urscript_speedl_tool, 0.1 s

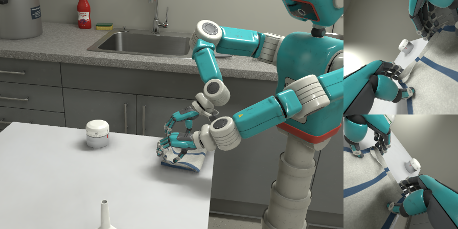R 34 504 907, -19 97 -16, -98 -20 -8, 30, tips 10 11 82, 14 51 83, 3 51 83, -8 51 81, -18 53 72. L 12 502 810, -43 89 12, 86 45 -24, 31, tips 10 -11 82, 14 -51 82, 3 -51 82, -8 -51 80, -18 -53 72. Camera 1452, 2 43 90, 100 -4 0

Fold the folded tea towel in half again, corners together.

speedl(in_tool([-0.005, 0.014, 0.000, 0.00, 0.00, 0.00]), a=5) # right
rq_move(133) # right
set_thumb([0.000, 0.000, 0.000]) # right
set_index([0.000, 0.000, 0.000]) # right
set_middle([0.000, 0.000, 0.000]) # right
set_ring([0.000, 0.000, 0.000]) # right
set_little([0.000, 0.000, 0.000]) # right
speedl(in_tool([-0.006, -0.009, 0.004, 0.00, 0.00, 0.00]), a=5) # left
rq_move(135) # left
set_thumb([0.000, 0.000, 0.000]) # left
set_index([0.000, 0.000, 0.000]) # left
set_middle([0.000, 0.000, 0.000]) # left
set_ring([0.000, 0.000, 0.000]) # left
set_little([0.000, 0.000, 0.000]) # left
